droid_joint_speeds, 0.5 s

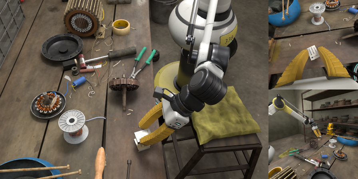R joints 59 55 125 -36 79 75, 283 -713 823, -39 -46 -80, -76 64 0, 35. Torso joints 15. Camera 570 -1017 1526, -47 44 -76, 69 72 -1

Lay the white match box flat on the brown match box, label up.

[0.00, 0.11, 0.11, 0.00, 0.00, 0.00, 0.71, 0.000]
